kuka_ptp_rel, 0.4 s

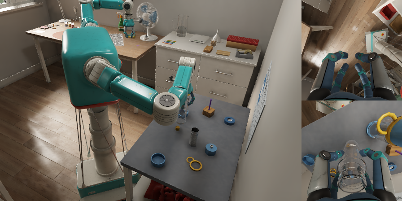R joints 55 67 -44 115 -94 100 -102, 410 -309 166, 0 0 -100, 93 -38 -1, 51, tips 0 -32 122, 32 0 122, 0 32 122, -32 0 122. L joints 58 112 -51 117 -69 88 -30, 324 480 262, -1 0 -100, 57 -82 -1, 28, tips 0 21 123, 21 0 123, 0 -20 123, -20 0 123. Torso joints 465. Base. Camera -20 -1099 810, 26 77 -58, 95 -31 1

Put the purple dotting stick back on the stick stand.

R: PTP_REL {A1 3.01, A2 -3.72, A3 -1.62, A4 -17.56, A5 -3.53, A6 -0.19, A7 8.87}
R: GRIP(36.0)
L: PTP_REL {A1 -0.01, A2 0.08, A3 -0.01, A4 0.06, A5 0.03, A6 -0.04, A7 -0.01}
L: GRIP(27.7)
